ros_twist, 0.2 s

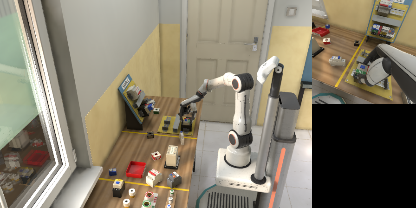R 425 -209 82, -2 42 -91, 100 3 -1, 23, tips 22 35 177, 22 95 178, 9 64 89, -14 61 79, -31 60 72. Camera 184 1550 1215, 22 -84 -49, -97 -24 -3

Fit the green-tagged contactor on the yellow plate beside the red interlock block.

twist: {linear: {x: -0.005, y: 0.008, z: -0.042}, angular: {x: 0.00, y: 0.00, z: 0.02}}
gripper: {position: 0.008}
thumb: {thumb_x: 0.007, thumb_y: 0.000, thumb_z: 0.000}
index: {index_x: 0.000, index_y: 0.000, index_z: 0.000}
middle: {middle_x: 0.000, middle_y: 0.000, middle_z: 0.000}
ring: {ring_x: 0.000, ring_y: 0.000, ring_z: 0.000}
little: {little_x: 0.000, little_y: 0.000, little_z: 0.000}
